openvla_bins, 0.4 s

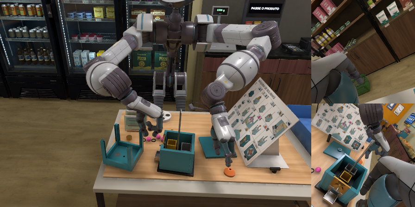R -22 118 913, 0 88 47, 99 6 -12, 4, tips 22 41 153, 24 75 155, 9 55 93. L 264 209 891, 11 93 34, -22 -31 93, 40, tips 21 -16 153, 21 -99 155, 8 -55 93. Base. Camera 764, 1 -87 -50

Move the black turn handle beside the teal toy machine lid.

127 128 125 132 125 127 8 128 128 128 128 128 128 128 128 128 166 144 121 138 82 98 87 128 128 128 128 128 128 128 128 128 128 128 128
